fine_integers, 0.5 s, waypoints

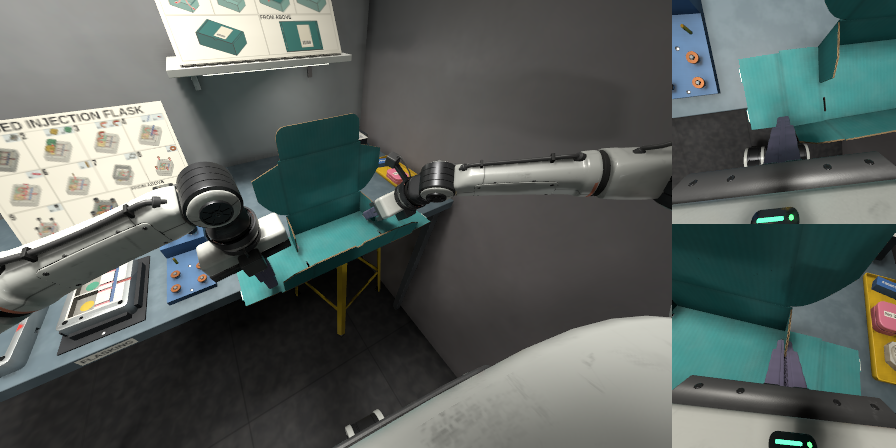R 563 -307 821, 62 13 -77, 21 -98 1, 2. L 436 -1 839, 14 -10 -98, 12 -98 12, 0. Base. Head -22 44. Camera 145 -31 1253, 67 -27 -69, -38 -93 0
56252,-30737,82135,-28819,-3153,-10366,239,43620,-139,83920,30151,2008,2018,0,0,0,0,-3893,7664

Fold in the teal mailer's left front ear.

56103,-31013,81059,-29256,-3331,-9947,42,39864,-3060,82577,30653,1778,103,46,7,-2,-1,-3888,7658
